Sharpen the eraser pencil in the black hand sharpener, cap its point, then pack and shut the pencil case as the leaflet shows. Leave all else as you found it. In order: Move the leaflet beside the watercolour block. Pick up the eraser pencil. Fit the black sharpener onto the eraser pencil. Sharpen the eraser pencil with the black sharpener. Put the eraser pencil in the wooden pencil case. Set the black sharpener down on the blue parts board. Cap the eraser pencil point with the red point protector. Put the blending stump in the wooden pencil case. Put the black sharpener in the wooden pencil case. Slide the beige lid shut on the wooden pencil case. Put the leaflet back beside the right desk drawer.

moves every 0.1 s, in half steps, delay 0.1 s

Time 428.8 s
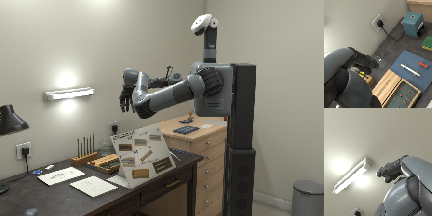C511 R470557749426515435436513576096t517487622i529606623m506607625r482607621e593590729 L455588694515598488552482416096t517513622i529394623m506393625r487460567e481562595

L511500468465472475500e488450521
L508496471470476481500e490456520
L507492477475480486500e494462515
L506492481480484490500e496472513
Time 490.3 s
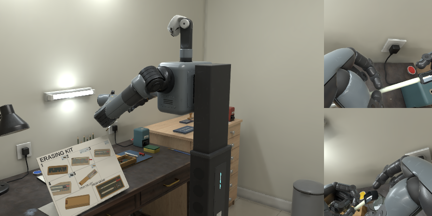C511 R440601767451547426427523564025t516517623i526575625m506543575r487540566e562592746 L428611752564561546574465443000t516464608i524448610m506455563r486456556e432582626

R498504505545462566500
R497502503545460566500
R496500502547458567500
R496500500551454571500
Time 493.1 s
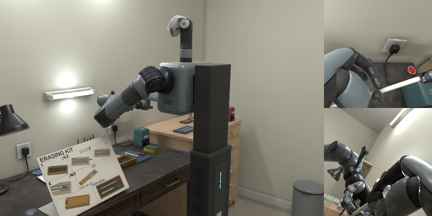C511 R438600767450547427459413472000t517534623i524555625m506544575r487540567e527578750 L428612752564561546574465443000t517464608i524448610m506455563r486456556e432582626

Rt502515495i499484493m500500497r500500497
R499500498t503516495m500500497r500500497
R498504495m500500497r500500497
R494508492495504494500m500500497r500500497
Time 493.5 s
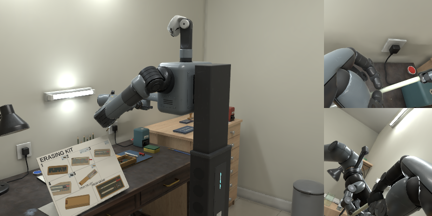C511 R438600767450547427459413472000t515535623i524553624m506544571r487540563e527578750 L428612752564561546574465443000t517464608i524448610m506455563r486457556e432582626

R498508495481518471500m500500497r500500497e554550483 Lt504488495i499513490m500500501
R503508497466532449500e591574473 Lt505486493i499515488
R507506497454542437500t505515495m500500497r500501497e604572469 Lt505484492i499517486
R507504497449548429500 Lt505482490i499519484
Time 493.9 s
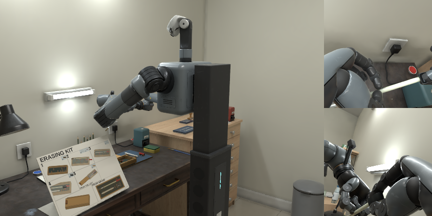C511 R437601767451547427435425495000t514535623i524552624m506544567r487540559e537587747 L427612752564561546574465443000t517464608i524448610m506455564r486457556e432582626

R505502496449546429500t506515495m500500497 Lt506480488i499520482
R499498494454542435500m500501498r500501499e596486529 Lt506477487i499522480
R499500494458540440500e586456551
R502502495459538442500
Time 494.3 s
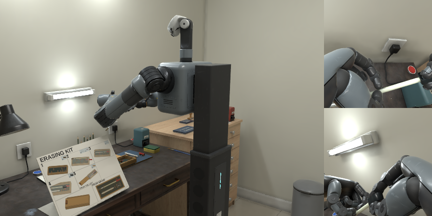C511 R438601766451547427413473541000t515535623i524552624m506545564r487542557e559592747 L427612752564561546574465443000t517464608i524448610m506455564r486456556e432582626

R501500493460538444500
R500498491459538442500
R500498489454540435500
R499500492451544430500
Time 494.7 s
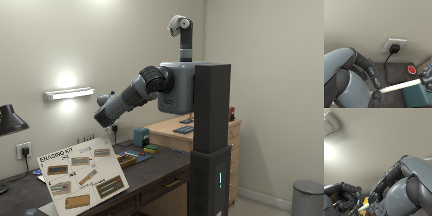C511 R439601766450546427429526565000t515535623i524552624m506545564r487542557e567582756 L428612752564561546574465443000t517464608i524448610m506455564r486456556e432582626

R498500495450546426500
R498498495448548422500
R497498493444548420500t507516495i499486494r500501499
R497498493444546420500
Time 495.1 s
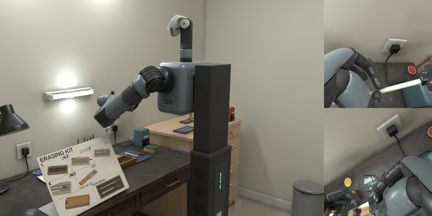C511 R439600766448545428483577561000t515534623i524552624m506545564r487542557e558575761 L427612752564561546574465443000t517464608i524448610m506455564r486457556e432582626

R497500493444546420500
R496502495450542426500
R498502496471524454500
R501502497494506487500t505513496i499490496
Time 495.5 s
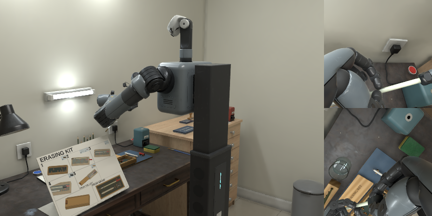C511 R438600766449546427544587524000t516533624i524552624m506545564r486543556e539567762 L427612752564561546574465443000t517463608i524448610m506455564r486457556e432582626

R503500497503498503500t502504499i500497499
R503500497502496505500t500499500i500501500
R500500500502496505500t500499500
R498500501502496505500t500499500i500502500
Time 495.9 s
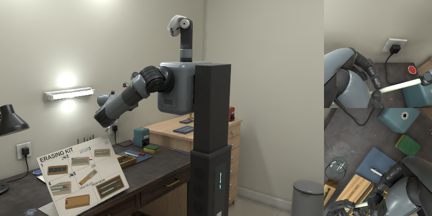C511 R439600766449546428543587525001t515531624i524552624m506545564r486543556e538566762 L428612752564561546574465443000t516463608i524448610m506455564r486456556e432582626

R499500503t500499500i500503500
R502498504503498503500t501496499i501508500m500500502r500499502
R504496505504496505500t502490499i501514500m500499505r500499505 Lt507480487i499520481
R503498503507494510500t503484499i502517501m500498507r500499505 Lt506484491i499517485m500499499
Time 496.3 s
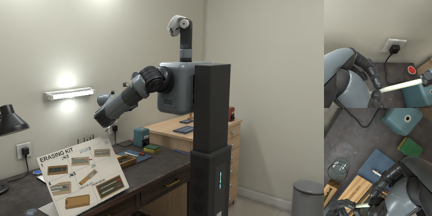C511 R439600766449546427540587528008t515527624i525558624m506545565r487542557e539566762 L428611752564561546574465443000t516463608i524448610m506455564r486456556e432582626

R503498501519484529500i501514501m500499507r500499505 Lt506489494i499514489m500499498r500500499
R502498499533470549500t500495500m500500505r500499505 Lt505493497i499510492m500500499
R503498501545460566500t499502501m500501503r500499505 Lt504496498i500507495m500501501r500501501
R503498501551454576500m500500502e588534491 Lt503498499i500504497m500501504r500501503
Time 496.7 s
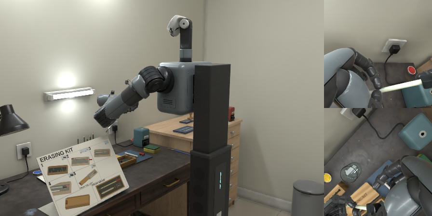C511 R439600766450546427509587548028t517514623i526574625m506544573r487541564e547569763 L427612752564561546574465443000t517463608i524448609m506455562r486457555e432582626

R503500501556452580500t500503500 Lt502496498i500505496m500501505r500502504
R502502504556452582500m500500501 Lr500501503
R502502504551454576500 Lt501494497i499506495
R500502504546458569500e535522480 Li499507495
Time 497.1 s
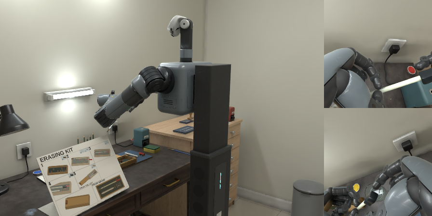C511 R440600766450546427444547568025t517517623i526575625m506544575r487541566e564577759 L428611752564561546574465443000t518465608i524448609m506456567r487458559e432582626

R498504505542462565500 Lt502493497
R498504505540466561500
R500504504539466559500 Lt502492496i499509494m500500499r500500499
R498502505543462562500e442562443
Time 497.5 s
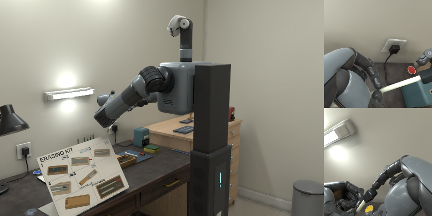C511 R439601767450546427416493553025t517518623i526575625m506544575r487541566e568583754 L428611752564561546574465443000t518464608i524448609m506456567r487458560e432582626

R497500503546460565500e407564430 Lt502491496m500500498
R497504499548456568500e389534449 Lt502490495i499510493r500499499
R495504498552452573500
R492500497552452573500t500504500i500496500 Lt502489495i499511492m500499498r500499498
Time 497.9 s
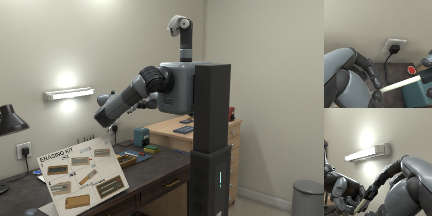C511 R439601768450546427423438514025t517518623i526575625m506544575r487541566e550594743 L428612752564561546574465443000t518464608i524448609m506456566r487458558e432582626

R493494499547458567500t500503500i500495499
R495492498538466551500i500497500
R498494496520482526500t500503499i500496499
R501496497507494506500t500499500i500501500
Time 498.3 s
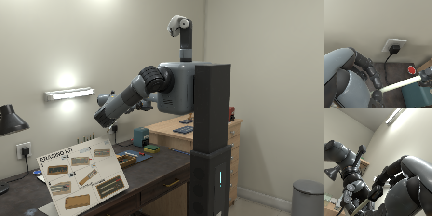C511 R437600768449545427459412474020t517520623i526571625m506544575r487541566e529580749 L427612753564561546574465443000t517464608i524448609m506455564r486457557e432582626

Rt500500501
Rt500500501
Rt500501500
hold
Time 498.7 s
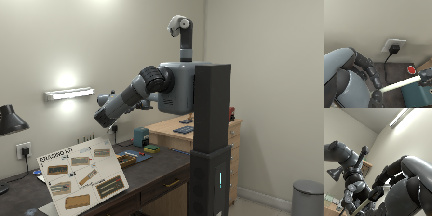C511 R438600767450546427460413473020t517521624i526571625m506544575r487541566e527578750 L428611752564561546574465443000t517464608i524448609m506455564r486457557e432582626

L499500498498500501500
L499498498495500504500
L499496498492500506500
R501500502 L499496498490500507500
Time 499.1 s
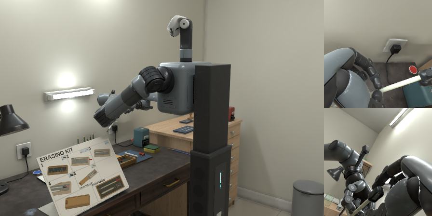C511 R438600767450546427460413472019t517521624i526572625m506544575r487541566e527578750 L427611752563563545575465444000t517464608i524448609m506455564r486457557e432582626

L500496500490500507500
L500496500488500508500
L499498498488500508500
L499496498488500508500
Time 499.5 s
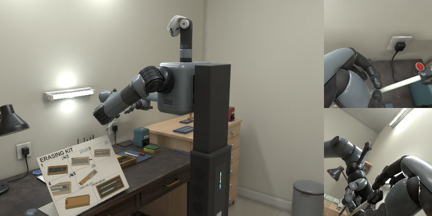C511 R438600768450546427460413472019t517521623i526572625m506544575r487541566e527578750 L427611752560570539577464447000t517464608i524448609m506455564r486457557e431579629

L499496498490500507500
L500498500494500505500
hold
hold
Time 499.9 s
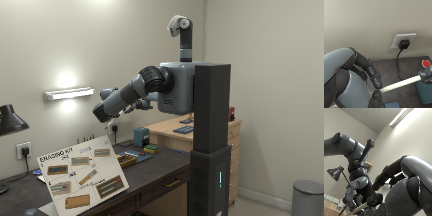C511 R438600768450546427460413472019t517521623i526572625m506544575r487541566e527578750 L427611751556575535578465449000t517464608i524448609m506455564r486457557e430577631

R500500500t500501500
R499500503t500505500i500496500
hold
Rt500504500i500496500
Rt500504500i500496500
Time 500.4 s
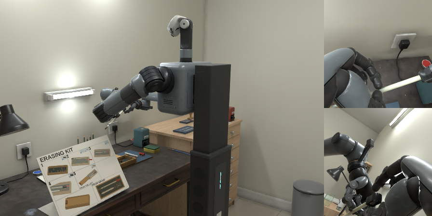C511 R438600768450546427460413472014t517525623i525569625m506544575r487541566e526577750 L427611751556575535578465449000t517464608i524448609m506455564r486457557e430577631

Ri500496500
Rt500503500i500496500
Rt500504500i500496500
Rt500504500i500496500
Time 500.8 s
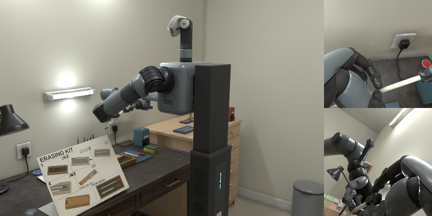C511 R438600768450546427460413472008t517529624i525564625m506544575r487541566e526577750 L427611751556575535578464449000t517464608i524448609m506455564r486457557e430577631

Rt500504500i500496500
Rt500504500i500496500
Rt500504500i500495500
Rt500504500i500495500
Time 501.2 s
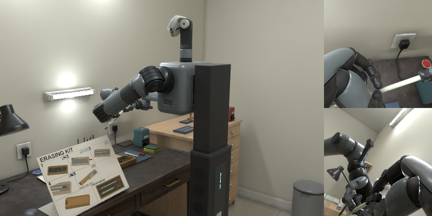C511 R438600768450546427460413472001t517534624i525559625m506544575r487541566e526577750 L427611751556575535578464449000t517464608i524448609m506455564r486457557e430577631

Rt500505500i500499500
Rt500503499i500496499 L500498500
Rt501508497i499490496m500500498r500500498
Rt502513495i499484493m500500497r500500497
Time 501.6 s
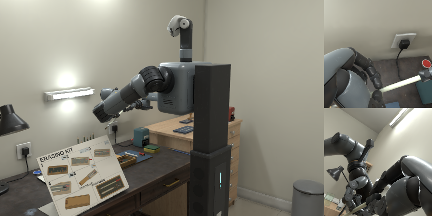C511 R438600768450546427460413472000t517536624i524558625m506544575r487541566e526577750 L427611751556575535578464449000t517464608i524448609m506455564r486457557e430577631

R499500498t502515494i499484493m500500497r500500497
R496504495t503515495m500500497r500500497
R494508492495504494500m500500497r500500497
R498508495481516473500m500500497r500500497e549552482 Lt502488494i499512491
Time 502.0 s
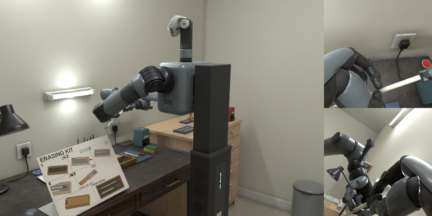C511 R437600768450546427460413472000t515538623i524555624m506544571r487541563e526577750 L427611751556575535579464449000t517464608i524448609m506455564r486457557e430577631

R503508497469528455500t505514495m500500497r500500497e583574474 Lt503486493i499514490
R507506497462536445500 Lt504484491i499516487
R507504497453544433500m500500497r500501497 Lt505482489i499518485
R505502496449546429500 Lt505480488i499520483
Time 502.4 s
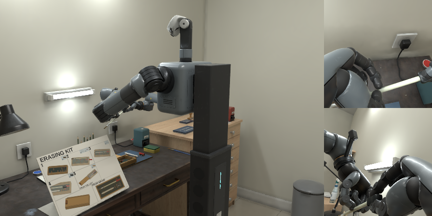C511 R437602767450547427432426499000t515538623i524555624m506544568r487541559e540589745 L426611751556575534579464449000t517464608i524448609m506455564r486457557e430577631

R502500495452544432500m500500497 Lt505478487i498521482
R501498493456542436500m500501498r500501499
R502498495457540438500
R502498495458538440500e542466536
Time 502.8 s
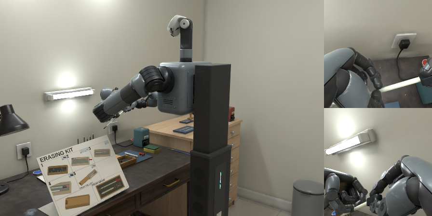C511 R438602767450547427413476544000t515538623i524555624m506544564r487542557e559593745 L427611751556575534578464449000t516463607i524448609m506455564r486457557e430577631

R501500493458540440500
R499498492454542435500
R497498493450544428500
R498498495448546422500
